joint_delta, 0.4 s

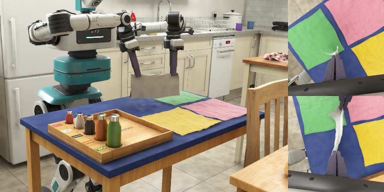R joints 102 15 -88 107 -85 76 28, 388 72 152, 13 28 -95, 91 -41 0, 2. L joints 99 47 -86 101 96 -101 -59, 461 233 151, 2 5 -100, 92 -40 0, 2. Torso joints 245. Base. Camera 1566 -1006 480, -70 67 -26, 68 73 3

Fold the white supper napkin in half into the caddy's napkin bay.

R509388477416463496646499 L491507485416469522285498 B500500500
